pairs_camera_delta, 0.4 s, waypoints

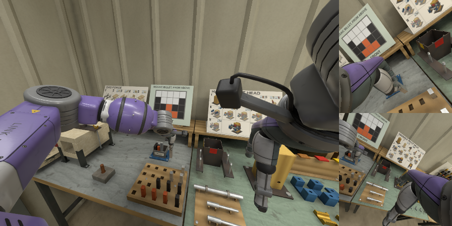R 163 111 213, 0 94 34, 49 -30 82, 96, tips 15 -12 123, 21 106 124, 4 106 125, -13 107 122. L 11 171 579, -1 91 41, -22 40 -89, 0, tips 15 -37 124, 16 -61 125, 6 -44 66, -10 -41 58. Base. Camera 1280, 0 -94 -34

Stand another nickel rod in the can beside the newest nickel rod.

R: position x=+0 y=+0 z=+0 thumb thumb_x=+0 thumb_y=+0 thumb_z=+0 | L: position x=-40 y=-27 z=+75 rotation rx=+3.0 ry=-1.9 rz=+2.3 grip=-1 thumb thumb_x=+3 thumb_y=-26 thumb_z=-12 index index_x=+5 index_y=+26 index_z=-12 middle middle_x=+0 middle_y=-1 middle_z=-3 ring ring_x=+0 ring_y=-1 ring_z=-1 | base forward=+0 left=+0 turn_left=+0.0
